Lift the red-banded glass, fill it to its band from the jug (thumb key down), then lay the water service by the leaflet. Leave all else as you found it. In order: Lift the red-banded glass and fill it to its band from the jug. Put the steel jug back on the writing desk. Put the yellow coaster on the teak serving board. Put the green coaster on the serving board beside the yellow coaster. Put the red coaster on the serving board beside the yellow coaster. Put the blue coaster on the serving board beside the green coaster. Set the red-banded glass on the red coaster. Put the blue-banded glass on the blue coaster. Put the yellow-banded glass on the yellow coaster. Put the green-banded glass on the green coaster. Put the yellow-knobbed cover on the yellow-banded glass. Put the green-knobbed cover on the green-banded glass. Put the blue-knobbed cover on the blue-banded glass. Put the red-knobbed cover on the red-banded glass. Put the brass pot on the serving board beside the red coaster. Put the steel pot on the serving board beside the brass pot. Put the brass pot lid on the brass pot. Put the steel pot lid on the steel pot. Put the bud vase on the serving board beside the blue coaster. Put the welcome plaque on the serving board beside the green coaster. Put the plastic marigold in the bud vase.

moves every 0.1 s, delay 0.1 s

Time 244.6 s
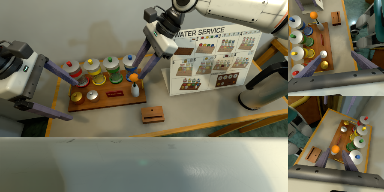C559 R497588332451586485460493591076e594530302 L438595300531595505516500401128e365528243 E500560

R535469476499500500540
R536470472499500500532
R533478473500500499516
R528488478
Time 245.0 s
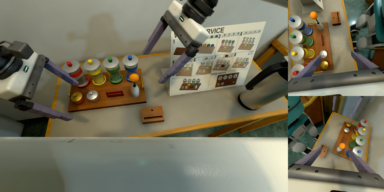C559 R511576323451586486461492592128e610525292 L438594301531595505516500401128e365528243 E500560

R519496485499499500500
hold
hold
R499500500
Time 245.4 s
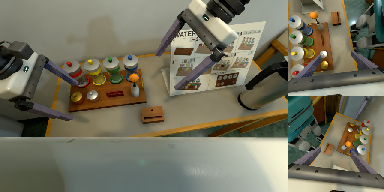C559 R518574318451586486460492591128e614525288 L438594300531595505516500401128e365528243 E500560

hold
hold
hold
hold
